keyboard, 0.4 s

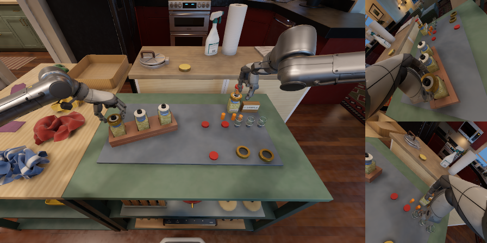R 238 344 490, 0 100 0, -19 0 98, 22, tips 14 24 134, 17 77 135, 7 47 80, -11 43 71. L -295 455 462, -1 100 1, -87 0 -50, 50, tips 13 -17 134, 26 -83 135, 6 -83 135, -11 -45 62. Base. Head 0 46. Camera 600, 0 72 70, 100 0 0

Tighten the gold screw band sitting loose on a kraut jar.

R> x1 L> d1 w2 e21 x15 ring 0 -2 -1
